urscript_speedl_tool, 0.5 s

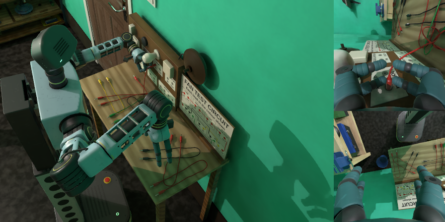R -14 946 619, 0 100 0, -36 0 93, 112, tips 19 -66 131, 19 66 131, -19 66 131, -19 -66 131. L -71 1200 1272, 58 26 -77, -17 97 20, 9, tips 19 13 109, 19 -12 109, -19 -13 109, -19 13 108. Base. Camera 1382, 1 77 63, 100 -2 0

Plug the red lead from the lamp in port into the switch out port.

speedl(in_tool([0.002, 0.000, 0.000, 0.00, 0.00, 0.00]), a=5) # right
rq_move(0) # right
set_thumb([0.000, 0.000, 0.000]) # right
set_index([0.000, 0.000, 0.000]) # right
set_middle([0.000, 0.000, 0.000]) # right
set_ring([0.000, 0.000, 0.000]) # right
speedl(in_tool([0.051, 0.010, -0.028, -0.05, 0.00, 0.00]), a=5) # left
rq_move(224) # left
set_thumb([0.000, 0.000, 0.000]) # left
set_index([0.000, 0.000, 0.000]) # left
set_middle([0.000, 0.002, 0.000]) # left
set_ring([0.000, 0.000, 0.000]) # left
set_base([0.001, 0.000, -0.001])
